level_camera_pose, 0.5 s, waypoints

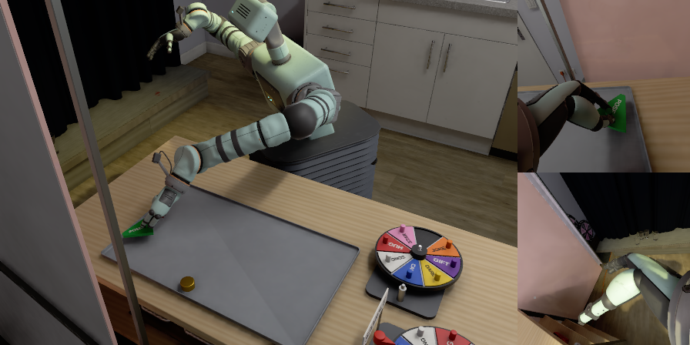R -369 671 1643, -27 42 -87, -84 34 42, 81, tips 13 -10 103, 18 89 104, 3 90 105. L -306 832 925, -59 81 5, 9 0 100, 0, tips 12 -30 104, 16 -48 106, 6 -37 57. Base. Camera 881, -1 59 81, 100 2 0
R408668661473542413416534542081t500500500i500500500m500500500 L423708481441581505509500600000t500500500i500500500m500500500 B500500500

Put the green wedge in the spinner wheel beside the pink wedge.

L447698480442581505506499600000t503491497i499511496m500499496
